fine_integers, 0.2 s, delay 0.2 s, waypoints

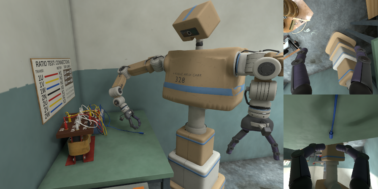R 179 -334 49, -26 58 -77, -91 -41 0, 25, tips 0 -21 130, 0 20 130. L 251 330 182, 0 0 -100, 47 -88 0, 126, tips 0 75 146, 0 -74 147. Base. Camera 880 400 531, -69 -69 -23, -70 71 -3
17861,-33364,4857,-22230,14424,7966,2508,0,-2139,13001,0,2030,13046,25115,33039,18223,-30453,-7653,70,12610,0,7455,14602,0,-7406,14654,0,0,0

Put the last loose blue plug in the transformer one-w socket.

17181,-31899,2254,-22199,14423,7937,2486,0,-2180,12994,0,2017,13048,25140,33033,18221,-30453,-7654,67,12610,0,7455,14602,0,-7406,14654,10,-14,12
